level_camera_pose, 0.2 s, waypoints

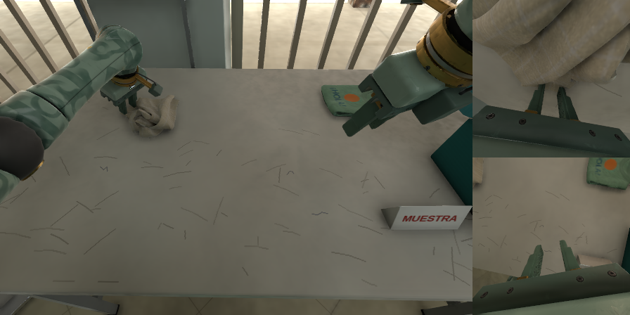R 189 218 249, -12 94 32, 93 -1 37, 34. L -316 397 529, -34 91 24, -50 5 -86, 25. Base. Head 0 50. Camera 414, 0 77 64, 100 0 0
R547554312488594532593499537034 L421599382466591524450505414025 B500500500 E500500

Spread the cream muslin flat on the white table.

L421600383466591524450505414029 E500499
